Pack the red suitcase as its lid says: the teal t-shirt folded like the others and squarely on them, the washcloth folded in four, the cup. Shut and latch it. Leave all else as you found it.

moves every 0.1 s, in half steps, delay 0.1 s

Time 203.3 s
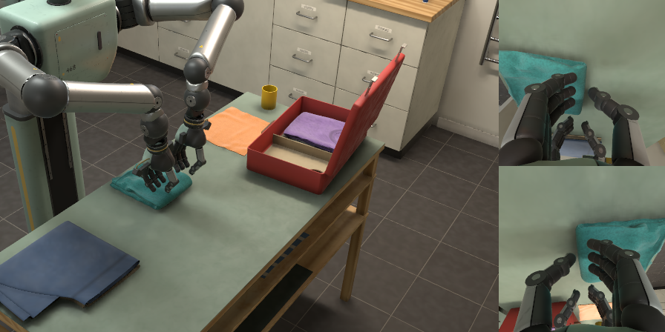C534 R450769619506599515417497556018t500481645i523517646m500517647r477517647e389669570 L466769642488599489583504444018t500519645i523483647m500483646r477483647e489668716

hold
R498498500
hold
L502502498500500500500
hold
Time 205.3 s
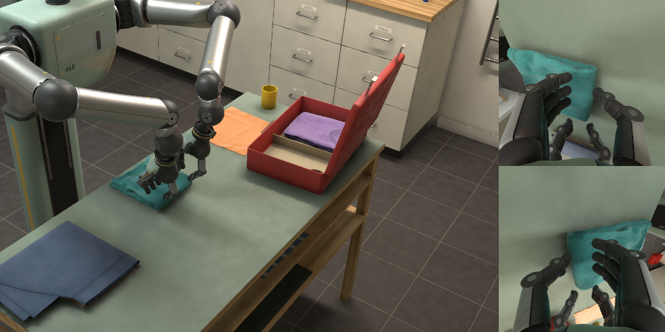C534 R448774618483594530421469552032t500475645i523524647m500524647r477524647e395675574 L463774642465594505577532444033t500526645i523476647m500475647r477475647e488674707

hold
hold
R498498500
hold
hold
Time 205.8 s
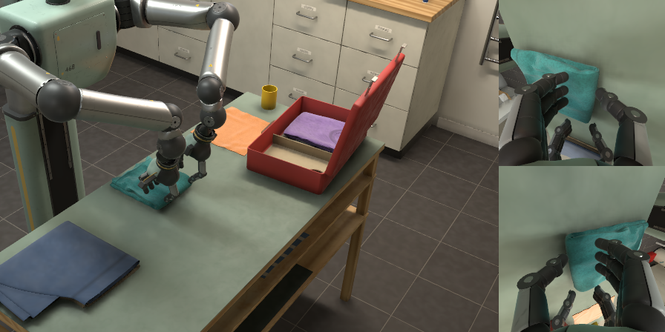C534 R448774618481593532421466551041t500469645i523529647m500528647r477529647e396676574 L463774642463593507576534444042t500531645i523471647m500471647r477471647e487674705

L500498500
R500500502 L500500500
R500506502 L502506500
R500510500 L504510500
R500512500 L504512498
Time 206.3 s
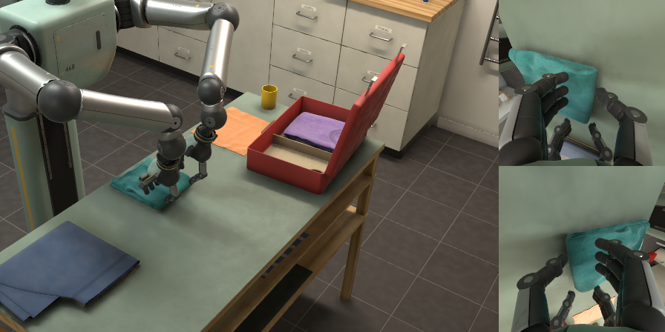C534 R448776618481593532421466551042t500469645i523529647m500529647r477529647e397677575 L464776642463593507576534444042t500531645i523471647m500471647r477471647e487675705

R500514502 L502516500
R498518502 L500518502
R498520502 L498518502
R498518502 L498518502
R498518500 L498518502
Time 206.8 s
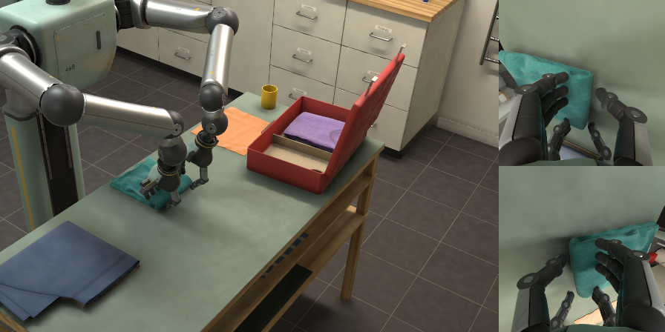C534 R448781618481593532421466551042t500469645i523529647m500529647r477529647e398680575 L465781642463593507576534444042t500531645i523471647m500471647r477471647e487678703

R498516500 L498516500
R498512502t500502500i500499500m500499500r500499500 L496512500t500499500i500501500m500501500r500501500
R494508504t500505499i500497500m500497499r500497499 L496506502t500495499i500503499m500503499r500503499
R492506506t500509498i500495499m500494499r500494499 L492504506t500491498i500506499m500505499r500506499
R490506506t500515496i500492498m500491498r500491498 L492504506t500485496i500509498m500508498r500509498
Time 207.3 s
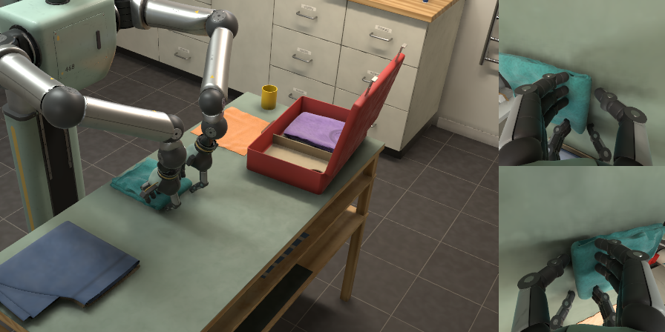C534 R448783618482593531421467551036t500473644i523527647m500527647r477527646e398681575 L465783642464593507576534444038t500528644i523473647m500472646r477473647e487680703

R492504506t500513496i500492498m500492498r500492498 L494502504i500508498m500507498r500508498
R494500504t500515495i500490498m500490498r500491498 L494500504t500485495i500510498m500509498r500510498
R494498504t500509498i500493499r500493499 L494500504t500488496i500509498m500508499r500508498
R494500504t500501501i500497500m500497500r500497500 L494500504m500507500r500507499
R494500504t500497503i500500501m500499501r500499501 L494500504t500493498i500507499m500507499r500506499
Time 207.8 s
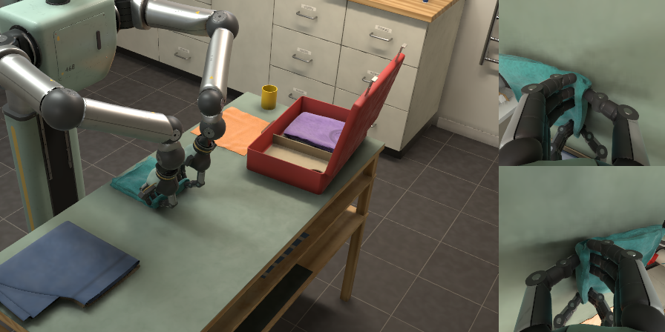C534 R447784619481593532421466551009t500489640i523516644m500516645r477516644e397682575 L463784643464593507576534444010t500510639i523484644m500483644r477485644e487680703

R494500504i500500501 L494500504t500495500
R494502504t500500501i500499501m500497500r500499501 L494500504t500495499i500506499m500507498r500504499
R494502504i500498500r500498500 L494502504t500495499m500506499r500504500
R494500504t500503500i500498500m500497500r500498500 L494502504t500493498i500505499m500507499r500505500
R494500504i500498500m500497500r500498500 L494500506i500505499m500508498
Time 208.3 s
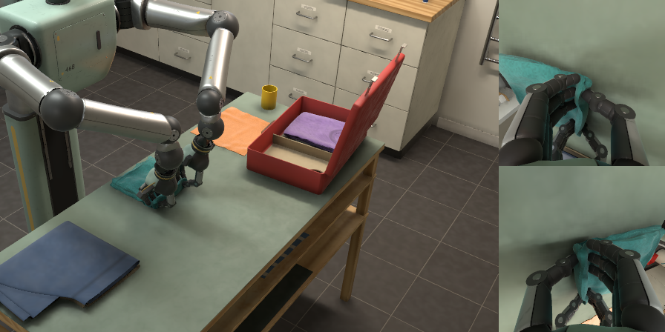C534 R446784620481593532421466551011t500487642i523515645m500515646r477515645e397682574 L462784643463593507576534444005t500508640i523489644m500485645r477490644e487681704

R494500504i500498500r500498500 Lt500492497i500505499r500505499
R494500504t500504499i500497500m500496499r500497500 L494500504i500506499m500509498
R494500504t500506498i500496499m500494498r500496499 L494500504t500491497
R492500504t500508497i500495499m500493498r500495499 L494500506m500510497r500505498
Rt500510496i500495499m500492498r500494498 Li500506498
